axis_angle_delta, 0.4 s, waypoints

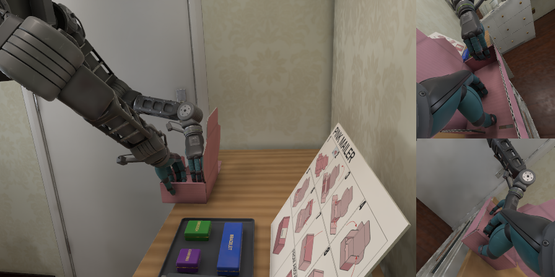R 414 -61 869, 20 8 -98, 16 98 11, 16, tips 16 30 124, 21 61 125, 4 61 125, -13 60 122. L 471 87 837, 4 0 -100, -11 99 -1, 51, tips 16 -13 124, 21 -79 125, 4 -80 125, -12 -80 122. Base. Camera 535 -976 1283, -1 96 -28, 100 -1 -7

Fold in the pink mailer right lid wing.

right position: 0.0 -0.2 0.4; rotation: -0.60 0.74 -0.32 1.6; gripper: 2.3; thumb: 0.0 -0.3 0.0; index: 0.0 0.5 0.0; middle: 0.0 0.5 0.0; ring: 0.0 0.6 0.0
left position: -0.3 0.1 -1.5; rotation: -0.71 -0.41 -0.57 0.5; gripper: 3.6; thumb: -0.7 -0.7 0.0; index: 0.0 -0.4 0.0; middle: 0.0 0.0 0.0; ring: 0.0 0.0 0.0
base: 0.0 0.0 0.0
